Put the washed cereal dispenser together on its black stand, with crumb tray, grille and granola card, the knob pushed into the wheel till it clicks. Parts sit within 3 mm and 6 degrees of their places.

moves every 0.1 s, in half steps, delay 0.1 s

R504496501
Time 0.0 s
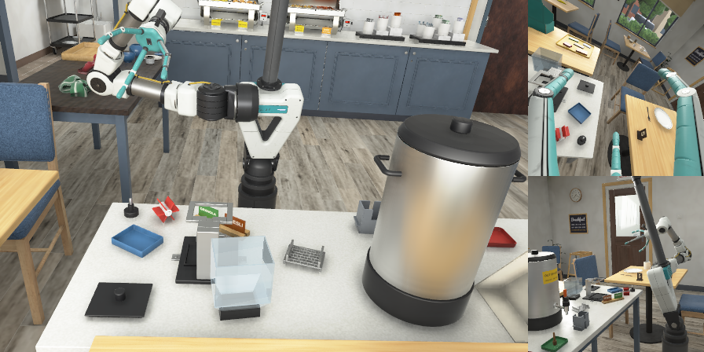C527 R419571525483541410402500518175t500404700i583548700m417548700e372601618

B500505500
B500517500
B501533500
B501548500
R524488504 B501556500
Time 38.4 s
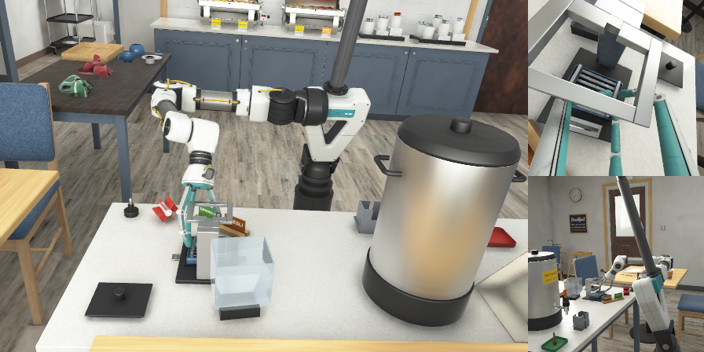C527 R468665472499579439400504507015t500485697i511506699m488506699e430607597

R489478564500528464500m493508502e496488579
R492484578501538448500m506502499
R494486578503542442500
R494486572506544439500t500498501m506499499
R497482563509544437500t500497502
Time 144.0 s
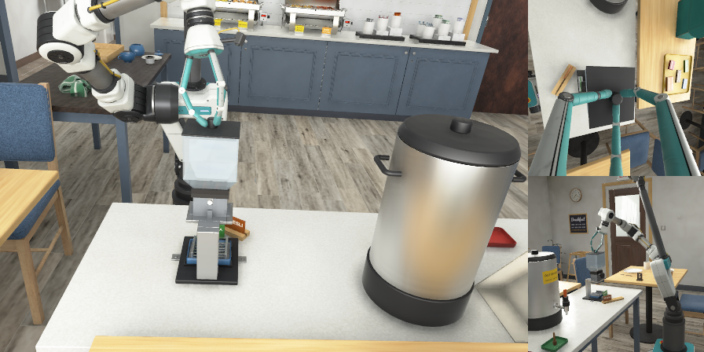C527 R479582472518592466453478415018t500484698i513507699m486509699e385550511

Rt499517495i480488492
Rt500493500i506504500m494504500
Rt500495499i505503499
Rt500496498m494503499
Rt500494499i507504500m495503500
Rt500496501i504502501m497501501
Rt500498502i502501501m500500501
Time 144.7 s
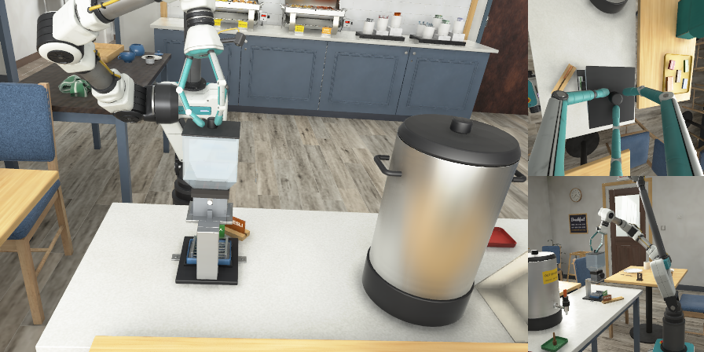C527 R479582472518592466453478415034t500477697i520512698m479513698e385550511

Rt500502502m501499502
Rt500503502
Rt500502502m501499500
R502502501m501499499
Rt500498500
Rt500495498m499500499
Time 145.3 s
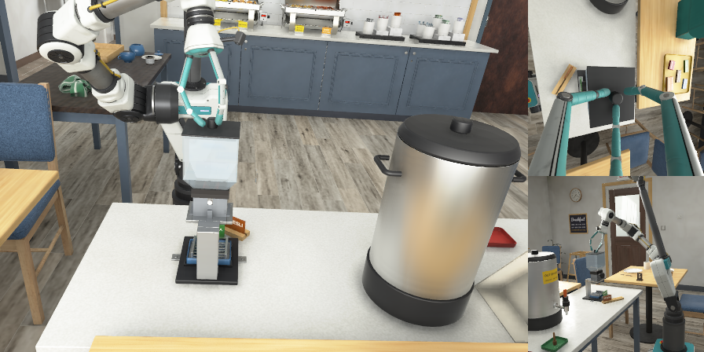C527 R479581472518592466453478415031t500480700i521512699m480511699e386549511

Rt500496498
Rt500496498m499501500
R502496505t500496500
R500476506t500496502m499501502
R499450510t500501502
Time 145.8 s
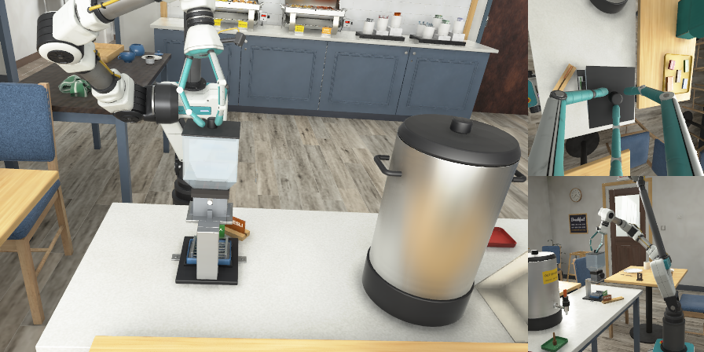C527 R479582472518592466453478415035t500475697i521512699m480512699e385550511

R495416515t500502502
R495394521m500500499
R492382525
R492382525i500500501e534454541
R493400521
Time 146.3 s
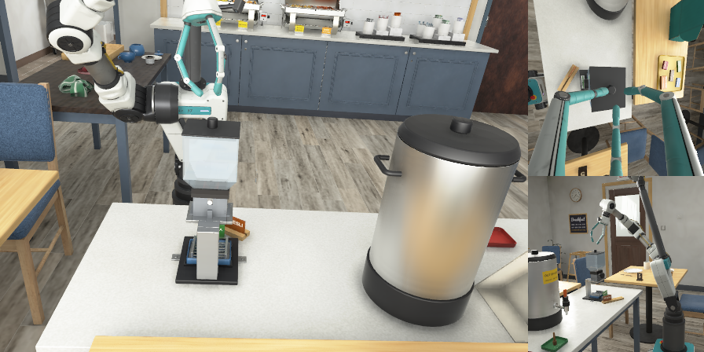C527 R478563475518592466453478415035t500476700i521512699m479512699e390543515

R497424516
R499456510
R500476506
hold
R501494503t500499500
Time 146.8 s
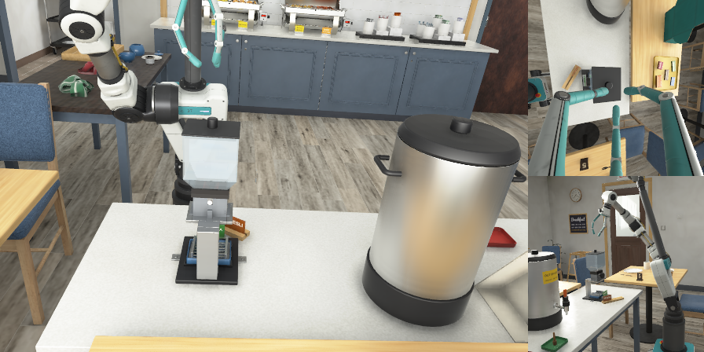C527 R476550478518592466453478415035t500476700i521512700m479513699e395537522

hold
hold
hold
hold
hold
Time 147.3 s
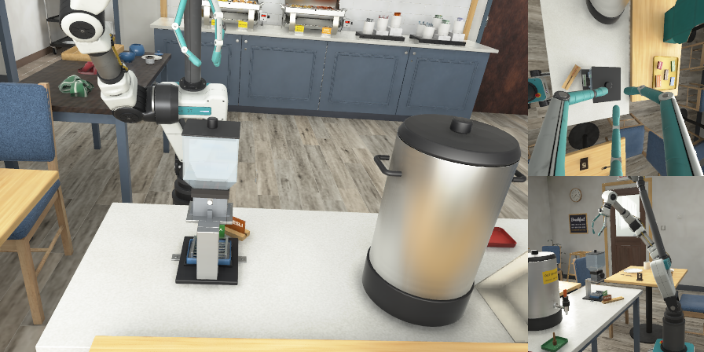C527 R476550478518592466453478415036t500475700i521512700m479513699e395537522

hold
hold
hold
hold
hold
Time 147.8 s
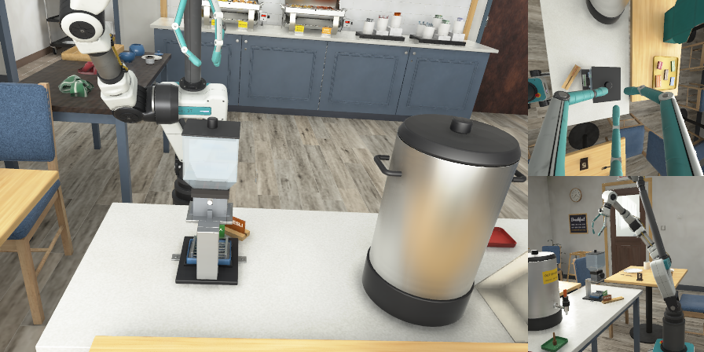C527 R476550478518592466453478415036t500475700i521512700m479513699e395537522

done
